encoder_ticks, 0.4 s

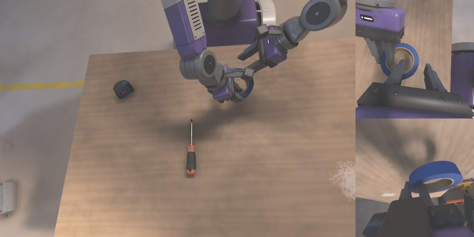R joints 1 75 0 66 23 42 71, 566 0 554, 0 58 -82, -100 0 0, 22. L joints 0 58 -2 97 35 29 58, 479 18 597, 0 -57 -82, -100 0 0, 50. Torso joints 12. Camera 824 -125 1122, -30 -12 -95, -2 99 -12
2062,2903,2049,2797,2309,2522,2854,22,2052,2706,2030,3156,2441,2383,2705,50,12

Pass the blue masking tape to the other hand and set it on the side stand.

2115,2899,2062,2861,2310,2476,2791,0,2119,2619,1992,3169,2403,2482,2671,92,12
